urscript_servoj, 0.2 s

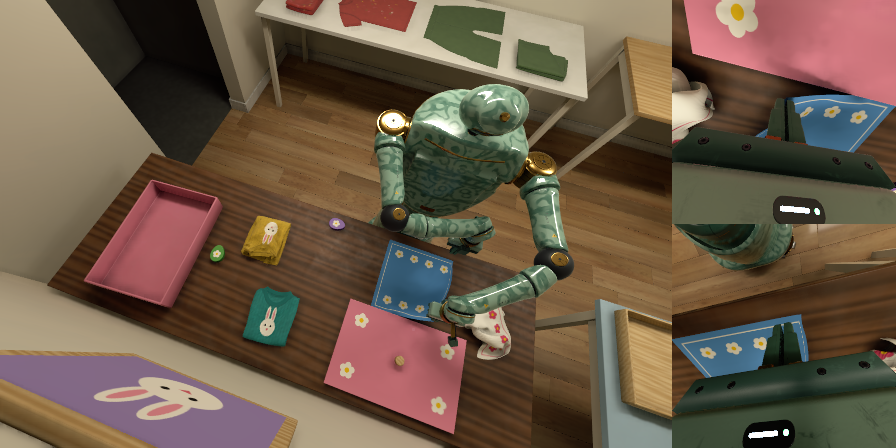R joints 86 -14 -98 95 110 -105 -38, 293 142 74, 1 0 -100, -2 100 0, 3. L joints 99 20 -108 73 121 -87 79, 571 122 74, -1 0 -100, 2 -100 0, 2. Torso joints 295. Base. Camera 827 -216 1124, -41 -10 -90, -33 94 5
servoj([1.5063, -0.2462, -1.7027, 1.6566, 1.9214, -1.8336, -0.6574]) # right
rq_move(249) # right
servoj([1.7266, 0.3453, -1.8828, 1.2695, 2.1113, -1.5197, 1.3772]) # left
rq_move(251) # left
set_torso([0.295])
set_base([0.000, 0.000, 0.0000])

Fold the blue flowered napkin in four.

servoj([1.4575, -0.2611, -1.7195, 1.5854, 1.8713, -1.8143, -0.7138]) # right
rq_move(198) # right
rq_move(243) # left
